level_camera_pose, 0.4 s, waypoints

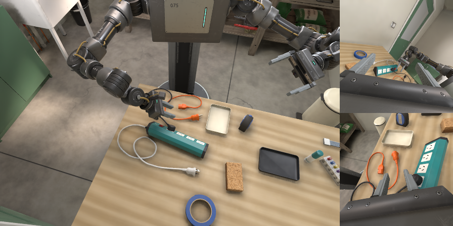R 0 774 489, 71 70 11, 16 0 -99, 40. L 370 521 463, -92 7 -39, -39 -30 87, 110. Base. Camera 1667, -1 85 53, 100 1 0
R500694372571570511516500401040 L592630366408507461461470587110 B500500500

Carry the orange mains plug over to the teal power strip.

R519712375559580510517500402040 L592630366408507461461471587110
